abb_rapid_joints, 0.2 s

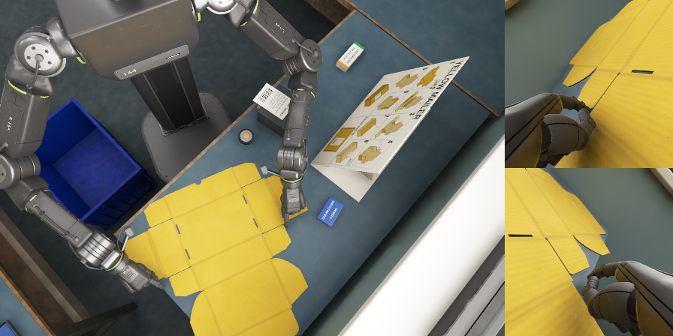R joints 39 49 -52 86 51 -40 11, 596 -262 13, 13 2 -99, 92 37 13, 0, tips 28 65 79, 24 92 102, 4 34 54, -9 32 50, -19 32 46. L joints 33 40 -48 92 32 -47 24, 583 194 0, 13 -2 -99, -94 31 -13, 0, tips 27 -66 80, 23 -92 102, 5 -33 53, -8 -32 49, -18 -32 46. Torso joints 724. Base. Camera 674 26 1045, -24 11 -96, 41 91 1
T_ROB_R: MoveAbsJ [39.0,49.0,-52.4,86.2,50.7,-39.7,10.5], vmax, fine, tool0;
T_ROB_R: g_MoveTo 0.0;
T_ROB_R: Set_thumb [27.9,65.3,79.1];
T_ROB_R: Set_index [24.3,92.2,101.9];
T_ROB_R: Set_middle [4.1,33.9,54.2];
T_ROB_R: Set_ring [-8.5,31.8,49.6];
T_ROB_R: Set_little [-18.8,31.5,45.7];
T_ROB_L: MoveAbsJ [33.1,40.3,-47.8,91.7,32.5,-47.4,24.0], vmax, fine, tool0;
T_ROB_L: g_MoveTo 0.0;
T_ROB_L: Set_thumb [27.3,-65.8,79.6];
T_ROB_L: Set_index [23.1,-92.4,102.1];
T_ROB_L: Set_middle [4.8,-33.5,53.4];
T_ROB_L: Set_ring [-8.3,-31.6,49.0];
T_ROB_L: Set_little [-18.4,-31.6,45.9];
Set_torso [724.2];
Set_base [0.0,0.0,0.0];

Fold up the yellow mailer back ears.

T_ROB_R: MoveAbsJ [39.0,48.9,-52.4,86.2,50.6,-39.8,10.6], vmax, fine, tool0;
T_ROB_R: Set_index [24.2,92.5,101.9];
T_ROB_R: Set_middle [4.1,33.5,54.1];
T_ROB_R: Set_ring [-8.6,31.8,49.8];
T_ROB_R: Set_little [-18.6,31.8,45.8];
T_ROB_L: MoveAbsJ [33.3,39.5,-48.0,91.7,31.9,-48.0,24.3], vmax, fine, tool0;
T_ROB_L: Set_thumb [27.3,-65.8,79.7];
T_ROB_L: Set_index [24.1,-91.8,102.4];
T_ROB_L: Set_middle [4.8,-33.6,54.0];
T_ROB_L: Set_ring [-8.4,-31.6,48.9];
T_ROB_L: Set_little [-18.4,-31.7,45.9];
